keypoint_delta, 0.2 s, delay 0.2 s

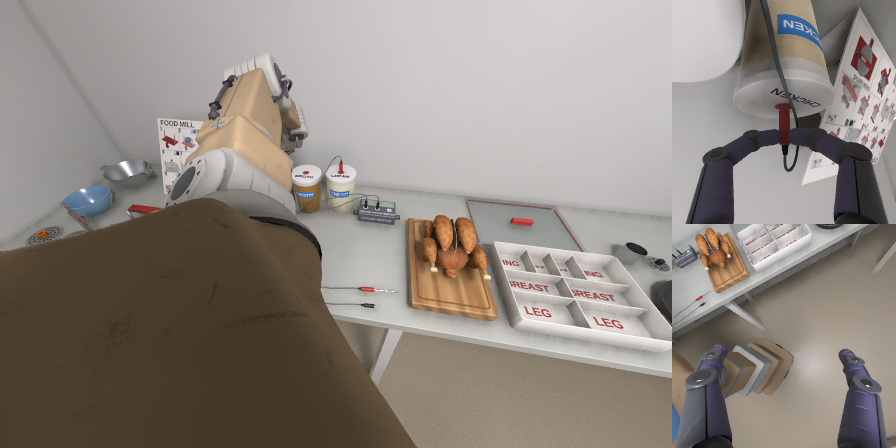R 365 233 -246, 18 85 50, 78 18 -60, 126, tips 0 -74 146, 0 74 147. L -220 459 826, -37 63 69, -88 0 -47, 7, tips 0 12 130, 0 -11 131. Base. Head 67 45. Camera 645, 0 70 71, 100 0 0

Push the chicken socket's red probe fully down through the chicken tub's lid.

R500500500 L500511499506500503494500497t500478483i500532472 B500500500 E499500
